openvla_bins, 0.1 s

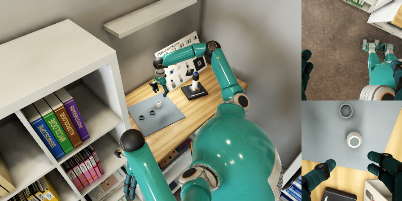R 64 -51 1436, 7 69 72, -69 -49 54, 53, tips 0 -36 146, 12 34 147, -12 35 147. L -39 281 815, 6 69 72, 48 -65 59, 126, tips 0 75 145, 12 -74 147, -12 -74 147. Base. Camera 1120, -6 -70 -71

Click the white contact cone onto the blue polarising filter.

125 136 134 128 128 128 107 128 128 128 128 128 128 128 128 128 128 128 128 128 128 128 255 128 128 128 128 128 128 128 128 128 128 128 128
